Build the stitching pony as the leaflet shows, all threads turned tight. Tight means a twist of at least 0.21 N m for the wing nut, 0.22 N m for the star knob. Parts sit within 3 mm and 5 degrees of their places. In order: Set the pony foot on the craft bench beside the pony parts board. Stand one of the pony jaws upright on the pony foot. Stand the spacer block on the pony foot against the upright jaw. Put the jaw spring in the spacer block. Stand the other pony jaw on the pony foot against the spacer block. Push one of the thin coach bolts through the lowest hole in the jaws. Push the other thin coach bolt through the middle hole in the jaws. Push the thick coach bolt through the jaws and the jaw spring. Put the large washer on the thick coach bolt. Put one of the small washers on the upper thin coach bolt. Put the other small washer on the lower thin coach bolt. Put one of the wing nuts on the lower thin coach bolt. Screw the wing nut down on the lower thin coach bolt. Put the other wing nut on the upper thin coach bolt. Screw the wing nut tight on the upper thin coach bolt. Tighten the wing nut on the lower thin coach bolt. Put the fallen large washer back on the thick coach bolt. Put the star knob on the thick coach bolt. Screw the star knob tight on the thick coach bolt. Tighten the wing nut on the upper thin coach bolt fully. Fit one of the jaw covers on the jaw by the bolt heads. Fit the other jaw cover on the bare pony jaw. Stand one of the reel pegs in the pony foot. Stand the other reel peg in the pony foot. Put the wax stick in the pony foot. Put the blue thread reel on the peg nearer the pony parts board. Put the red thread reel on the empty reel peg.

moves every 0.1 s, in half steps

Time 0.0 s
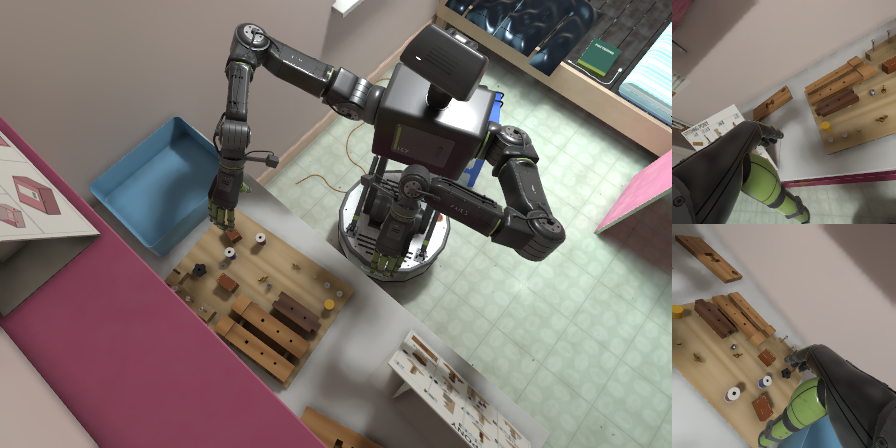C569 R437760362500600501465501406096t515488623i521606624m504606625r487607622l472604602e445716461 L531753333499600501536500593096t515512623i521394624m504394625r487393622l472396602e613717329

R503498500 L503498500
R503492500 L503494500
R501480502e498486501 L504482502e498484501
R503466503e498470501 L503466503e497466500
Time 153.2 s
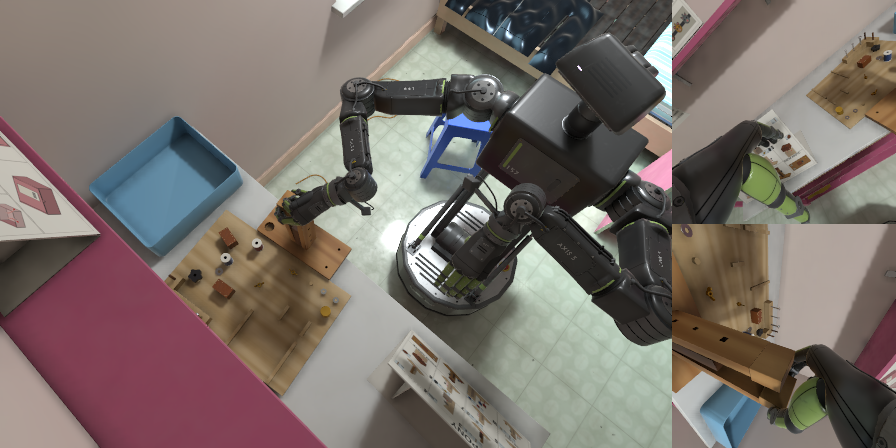C569 R471753363432553551446512416046t515515624i524576625m506575626r490543556l478542551e518734433 L569726315500600501568499574096t515512623i521394624m504394625r487393622l472396602e644690282

hold
R504496500
Rt500518497m500493498
hold
hold
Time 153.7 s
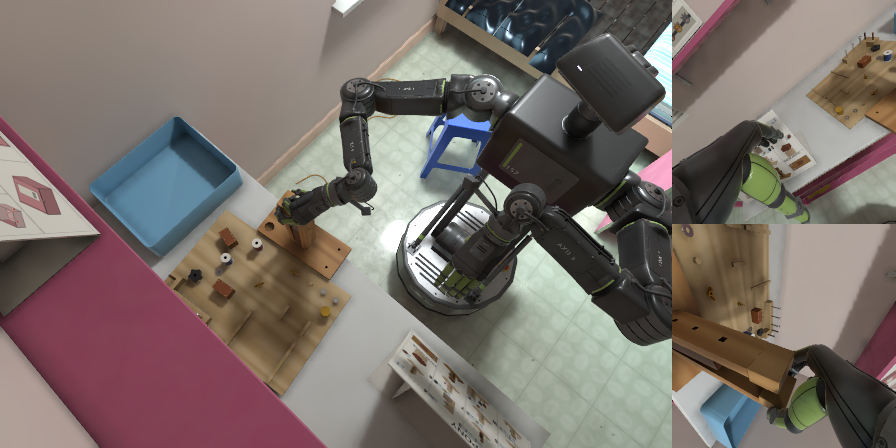C569 R471753363432552551446512417046t515515625i524576625m506575625r490543556l478542551e518734433 L569726315500600501567499574096t515512623i521394624m504394625r487393622l472396602e644690282

R509498496503498504500
R515500490506496506500
R517502489506498506500
R516502491505500507500
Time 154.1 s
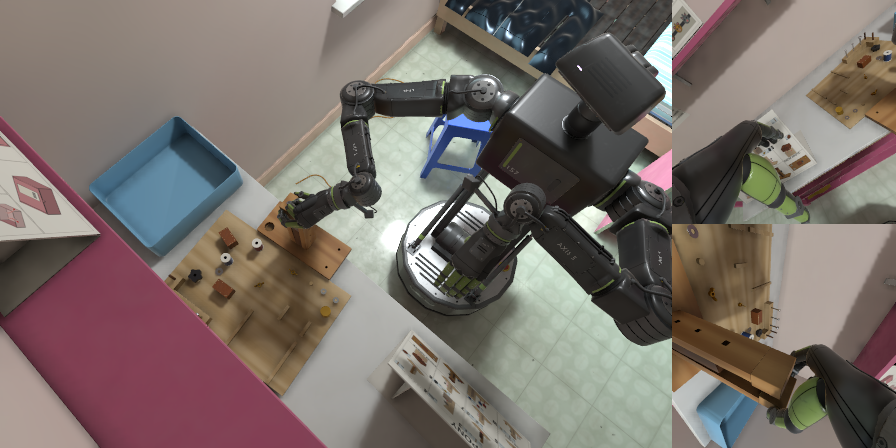C569 R473754362430548552447513416046t516515625i524576625m507575625r490543556l478542551e518735431 L569726315500600501568499574096t515512623i521394624m504394625r487393622l472396602e644690282

R515504492503500506500
R513504493504500505500
R512506495
R508506498502500501500
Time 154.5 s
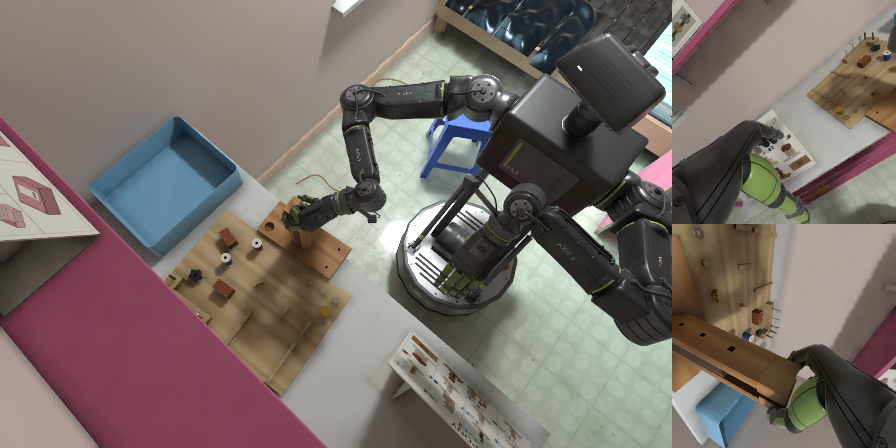C569 R475756360428545553447513416046t516515625i524576625m507575625r490543556l478542551e518736429 L569726315500600501567499574096t515512623i521394624m504394625r487393622l472396602e644690282

R507504499
R504504500
hold
R504500502502500501500
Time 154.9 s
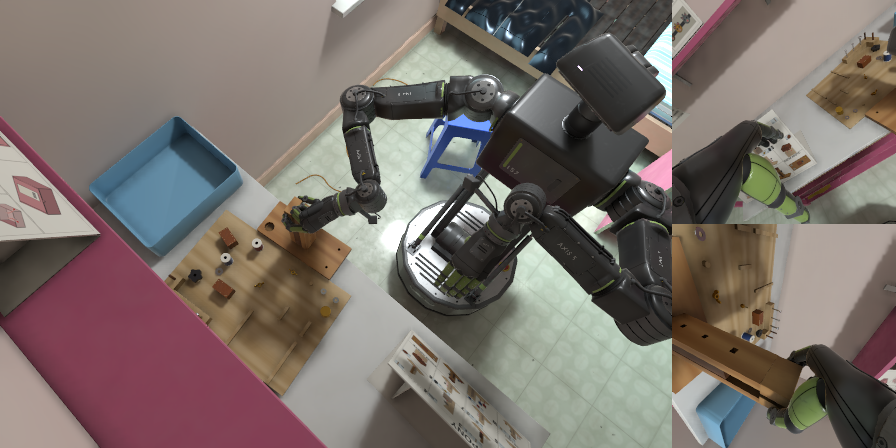C569 R475756360428545553447513416046t515515624i524576625m506575625r490543556l478542551e518737429 L569726315500600501568499574096t515512623i521394624m504394625r487393622l472396602e644690282

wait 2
R502500501500500500500t499513498i500492499m500495499
Rt500505500i500497500m500498500
Rt500499500i500501500m500501500
Rt500497500i500503500m500503500
Rt501496500i500505500m500505500
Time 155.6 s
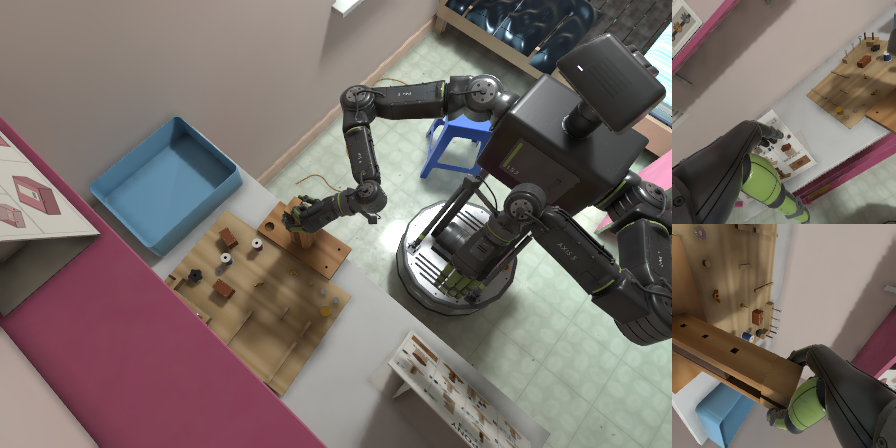C569 R475757360428544553447512416050t514513625i524578626m506576626r490543556l478542551e518737429 L569726315500600501568499574096t515512623i521394624m504394625r487393622l472396602e644690282

Rt501490500i500511500m500513500r500498504l500498504
Rt500493500i500509500m500510500l500499503
Rt500496500i500505500r500498507l501498506
Rr500500504l500500503
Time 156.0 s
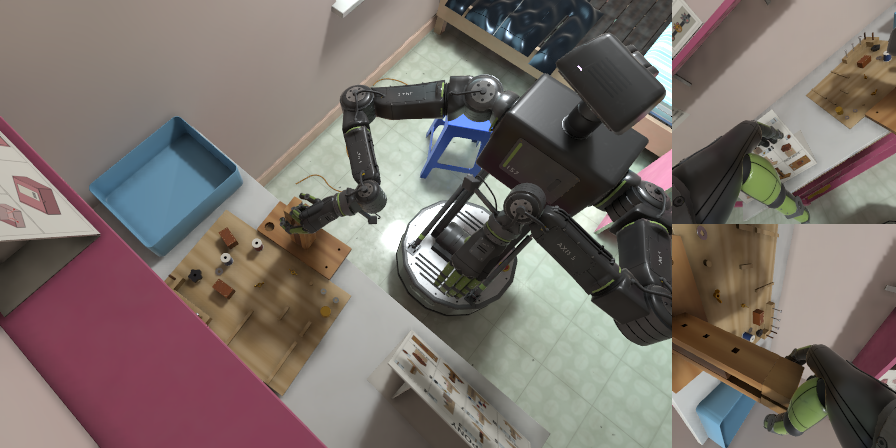C569 R475757360428544553447513416068t515505625i524588626m506587626r490541560l478540554e518737429 L569726315500600501568499574096t515512623i521394624m504394625r487393622l472396602e644690282

Rt500501500r500500504l500500503
R505496498r500500502l500500502
R515488492r500500502
R527478483r500500502
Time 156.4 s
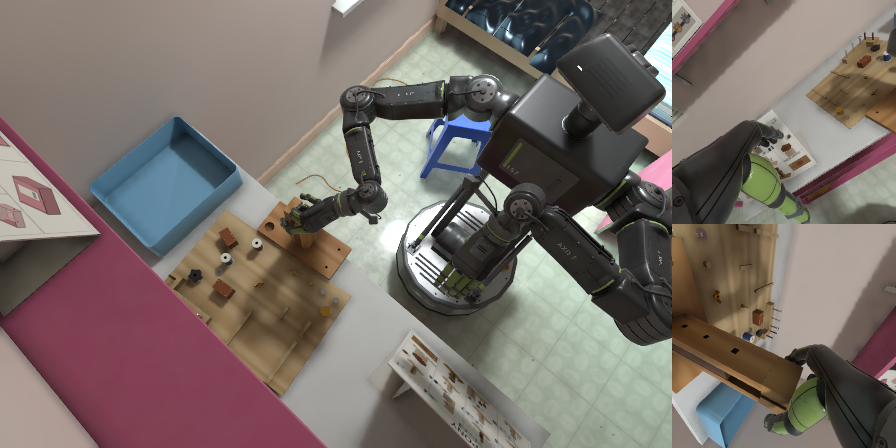C569 R476756360428544553447513416067t515506625i524587626m506588626r490541564l478540558e518737428 L569726315500600501568499574096t515512623i521394624m504394625r487393622l472396602e644690282

R536466476l501500501
R537456477r500499501
R531456480
R524466485l500499501
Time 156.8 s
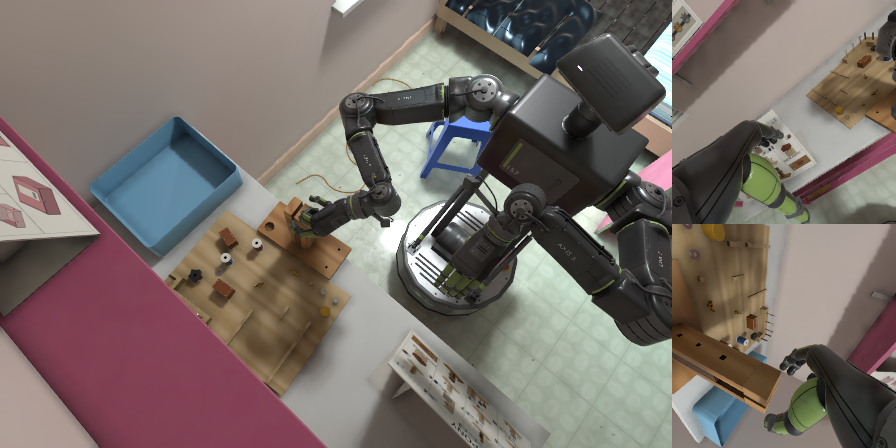C569 R483748355427544553447513416067t515506625i524587626m506588626r490540566l479540559e517736422 L569726315500600501567499574096t515512623i521394624m504394625r487393622l472396602e644690282

R513480493
hold
hold
R504498500
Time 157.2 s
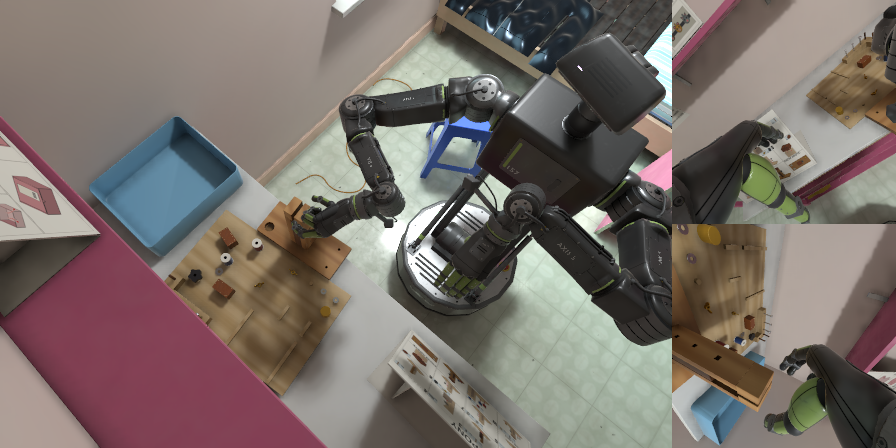C569 R484746354428544553447513416067t515506625i524587626m506588626r490540566l479539560e517735420 L569726315500600501567499574096t515512623i521394624m504394625r487393622l472396602e644690282

hold
Li499500500m500507500r500502500
Li497500500m500533494r500520501l501508504
Li495500500m501556473r501552487l503537506
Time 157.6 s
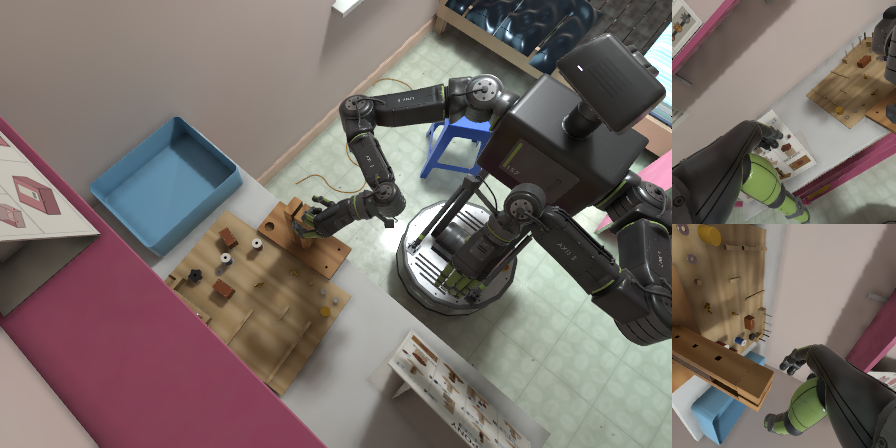C569 R484746354428544553447513416067t515506625i524587626m506588626r490540566l479539560e517735420 L569726315500600501568499574092t515512623i519394624m504415623r488405623l472400605e644690282

Li495500500m502552457r502563457l507561486
Lm502529460r502543447l506555457
Lr502515460l505527453
Lm501502491r501501486
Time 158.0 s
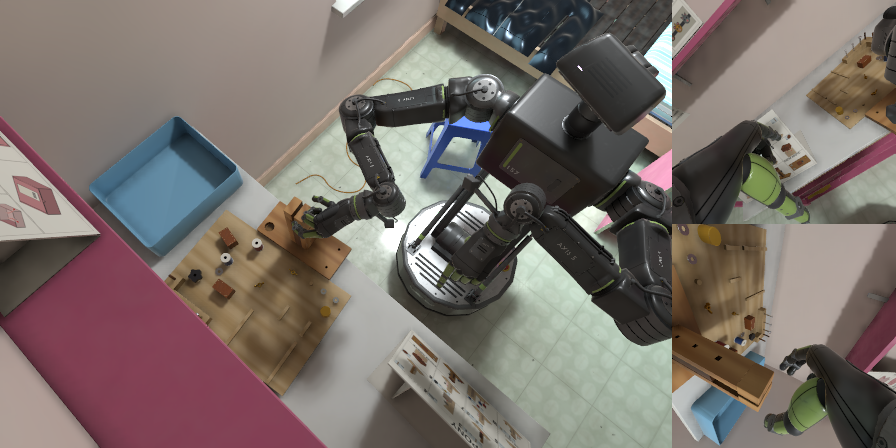C569 R484746354428544553447513416067t515506625i524587626m506588626r490540566l479539560e517735420 L569726315500600501567499574072t515512623i515395624m506456579r490460570l479462565e644690282

Lm500500495r500500498l500499493
Lm500500496r500500498l500500498
Ll500500498
Ll500500498
Lr500500498
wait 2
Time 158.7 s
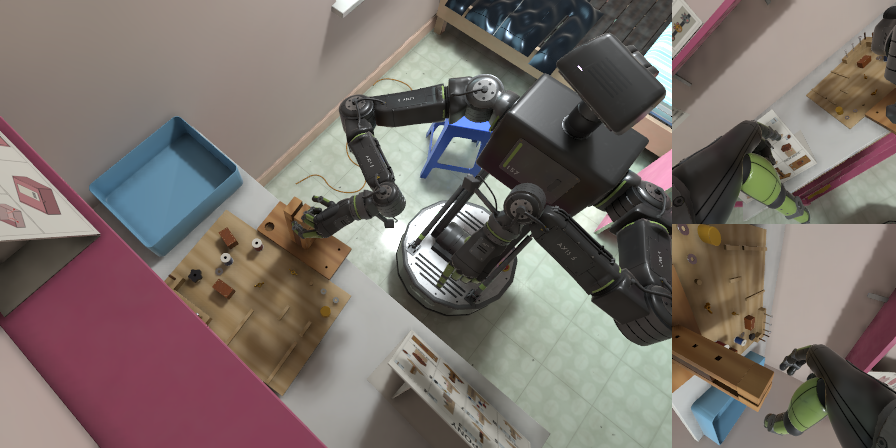C569 R484746354428544553447513416067t515506625i524587626m506588626r490540566l479539560e517735420 L569726315500600501568499574072t515512623i515395624m506457574r490460566l479461560e644690282

hold
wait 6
R508476511502490501500 Lt500491502i500515502
R513450523503480499500 Lt500488501i500517498
R520426535504476497500e495460552 Lt500488501i500515496
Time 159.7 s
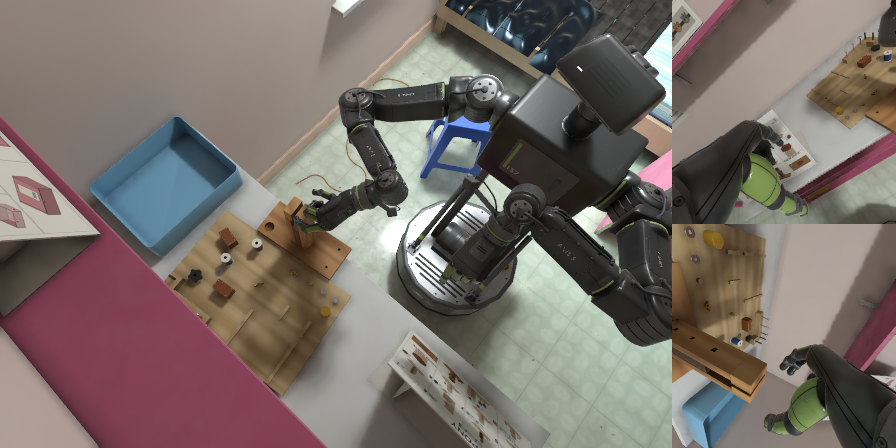C569 R486740356423544546455514412067t515506625i524587626m506588626r490540566l479539560e517733424 L569726315500600501568499574054t515503625i515410624m506457574r490460566l479461560e644690282

R527412544505476498500 Lt500490498i500512485
R533406545504480500500 Lt500490493i501512485
R537408542503486499500 Lt500488485i501511488
R537410540501492498500 Lt500489484i501510495
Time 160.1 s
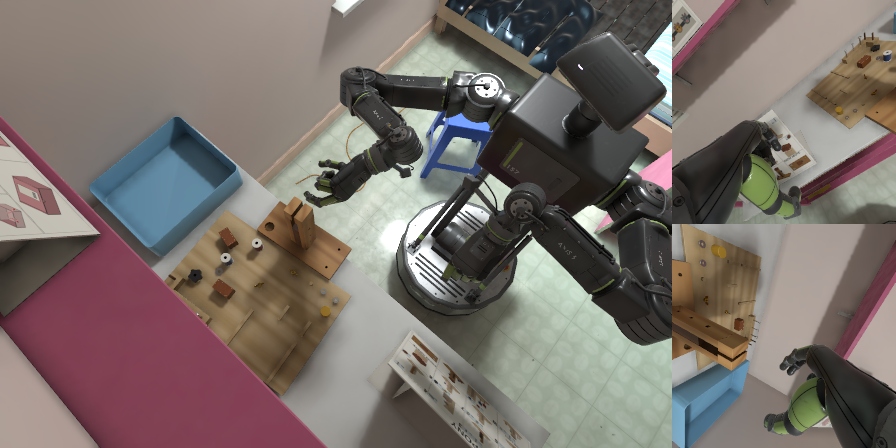C569 R492720365418543536468517407067t515506625i524587626m506588626r490540566l479539560e517724433 L569726315500600501568499574032t516488615i516425608m506457574r490460566l479461560e644689282

R538412543 Lt501489488i501510499
R537422540500504500500e502448505 Lt501489495i501511500
R539430537500508500500e504432509 Lt501490498i500505500
R539442532499512502500e511418517 Lt501490499i501505500
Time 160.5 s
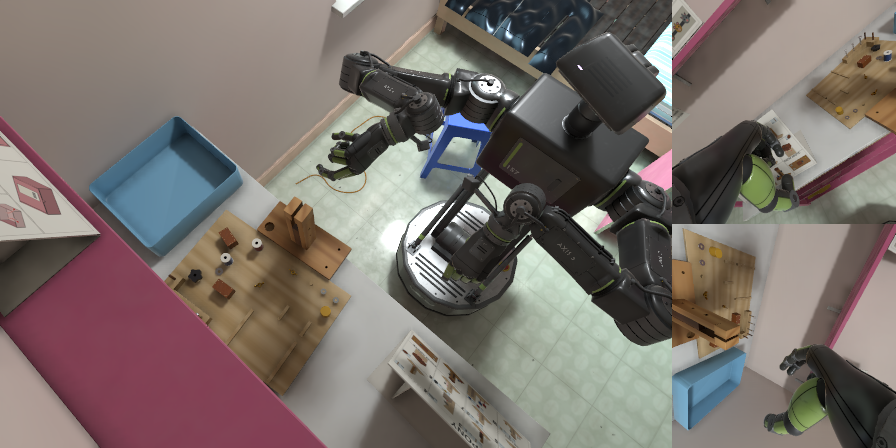C569 R500704374419544538465516408067t515506625i524587626m506588626r490540566l479539560e517712435 L569726315500600501567499574015t517476606i517435608m506457574r490460566l479461560e644690282

R540462528497516501500e521408529 Lt501493500
R538478527496520500500e530404534 Li500501500
R534488525495522502500e532414529 Lt500499499i501506498m500500499r500500499l500500499
R530496520495522502500e531426519 Lt500499500i500501500m500499500r500499500l501500500
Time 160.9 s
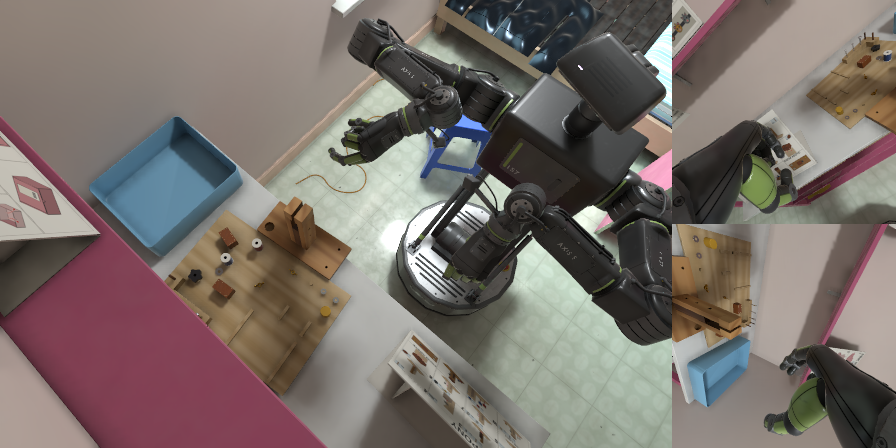C569 R507700379425544549452513413067t515506625i524587626m506588626r490540566l479539560e523693441 L569726315500600501567499574007t517470606i518439607m506457574r490460566l478461559e644690282

R522504514497518501500e524446510 Lt500498499i500504499m500500499
R512504507 Lt501491496i501507496m500500497r500499498l500499498
R506500501 Lt500499501i499498501m500500501r500501500l500499500
Li499496502r500501501l500500501
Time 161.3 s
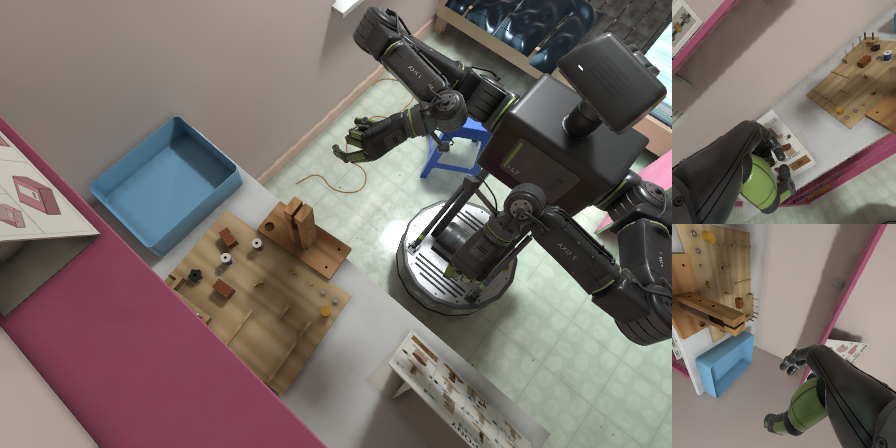C569 R509701381428544553447513416067t515506625i524587626m506588626r490540566l479539560e526686442 L569726315500600501568499574001t518465605i519442606m506457573r490460565l479460559e644690282

Lm500500502l500500501
Lt500502501
Lt500501500
L507496499
hold
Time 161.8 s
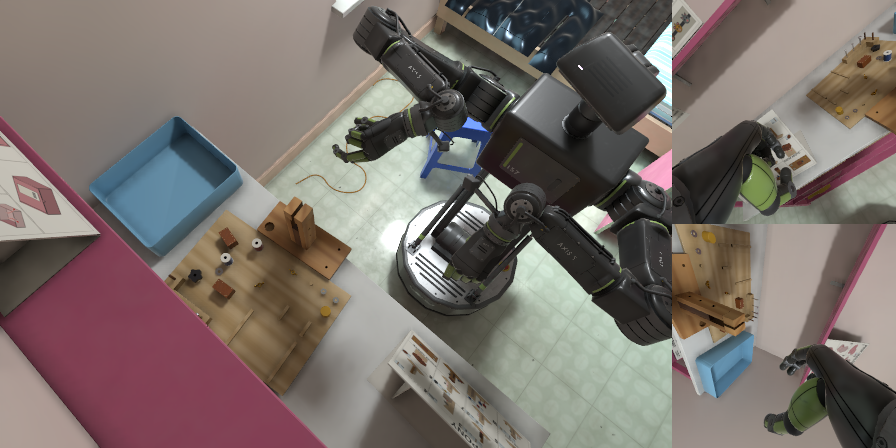C569 R509701381428544553447513416067t515506625i524587626m506588626r490540566l479539560e526686442 L569726315500600501568499574006t517468607i518438608m506457574r490460566l479460559e644689282

hold
hold
B501498499
B504492495
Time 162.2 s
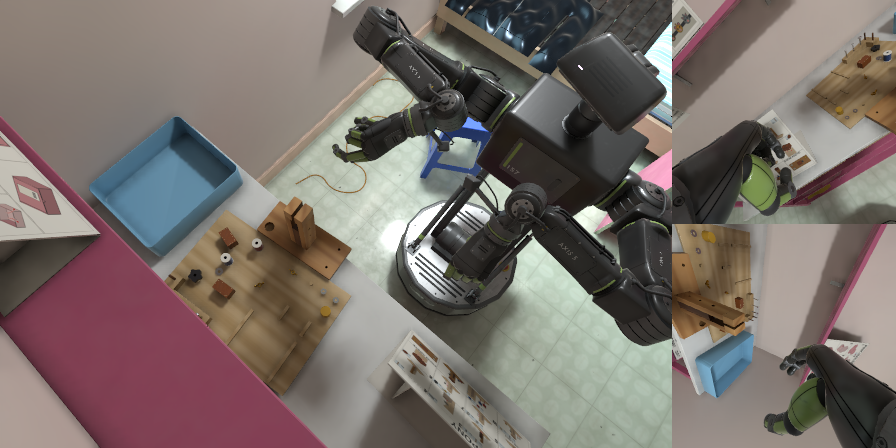C569 R509701381428544553446513417067t515506625i524587626m506588626r490540566l479539560e526686443 L569726315500600501568500574006t517468607i518438608m506457574r490460566l479460559e644689282

L502498501 B508484490
B512476485
B517468480
B520461475
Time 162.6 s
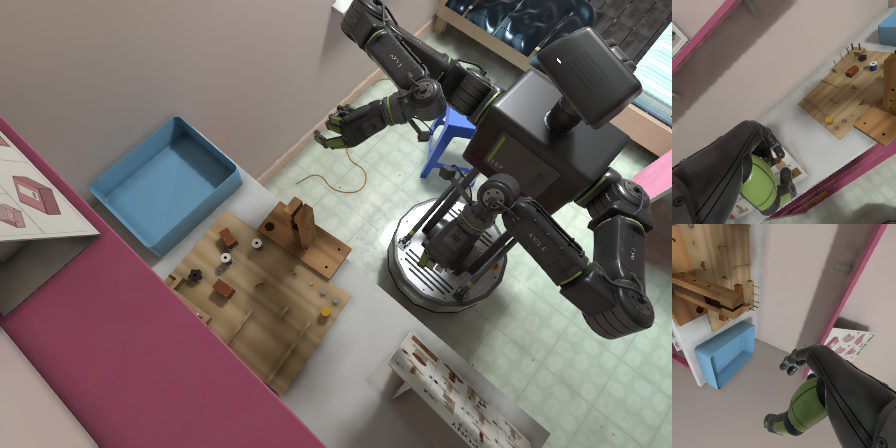C569 R496701391431544557442513419067t515506625i524587626m506588626r490540566l479539560e517686451 L553726322500600501571500570006t517468607i518438608m506457574r490460566l479460559e628689285

B523454471
B525448468
B528444466
B529442463
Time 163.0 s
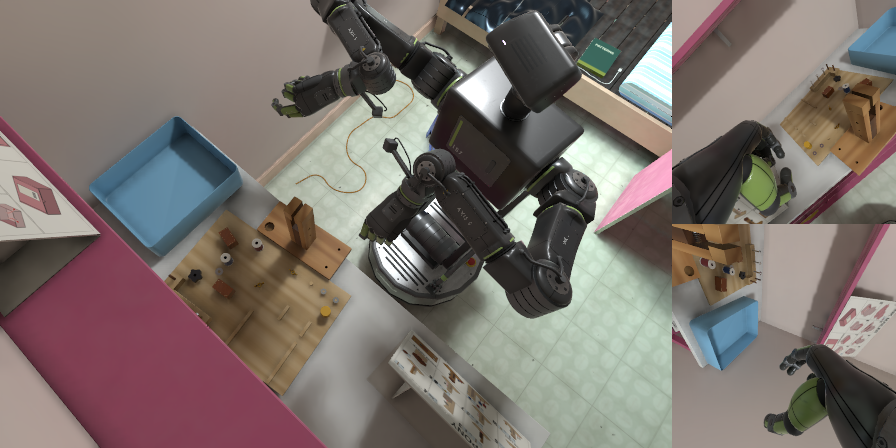C569 R472701413436544563435513425067t515506625i524587626m506588626r490540566l479539560e500686469 L522726339500600501578499563006t517468607i518438608m506457574r490460566l479460559e595689294

B530439462
B530439462
B530439462
B529440462
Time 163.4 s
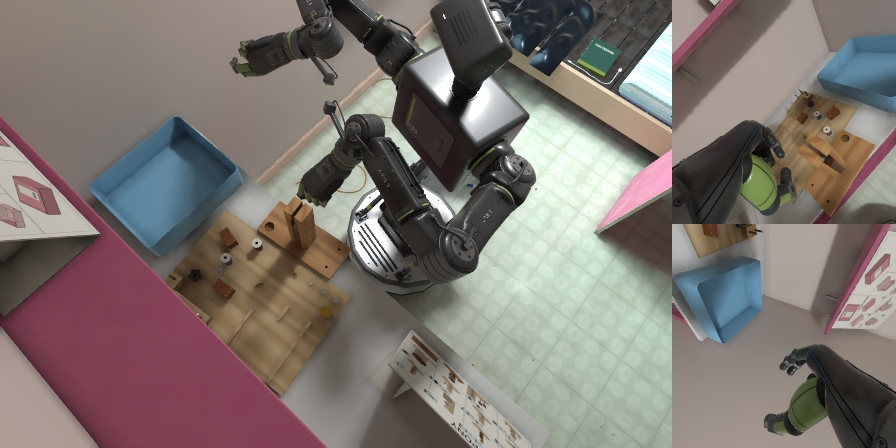C569 R447701442444544570426513434067t515506625i524587626m506588626r490540566l479539560e482686494 L488726363500600501585499553006t517468607i518438608m506457574r490460566l479460559e556689309

B527443464
B526447467
B524452470
B521458474
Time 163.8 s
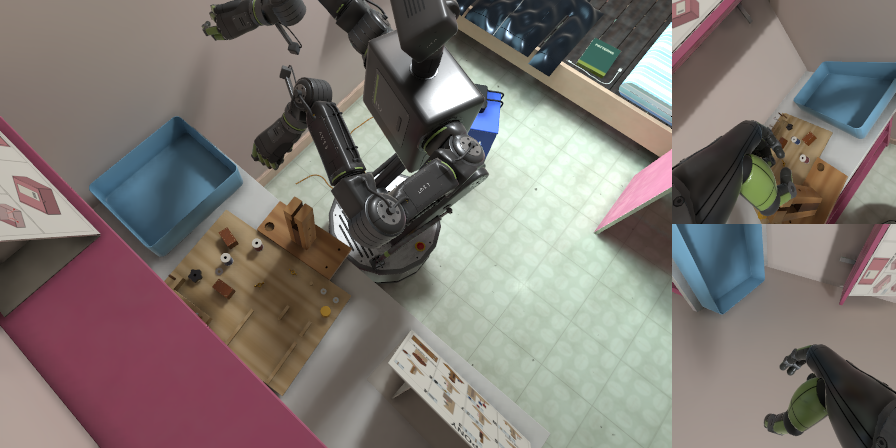C569 R429702469451545575420513441067t515506625i524587626m506588626r490540566l479539560e468686517 L462726386500600501589499545006t517468607i518438608m506457574r490460566l479460559e523689325

B518465478
B514473482
B510480487
B506489493
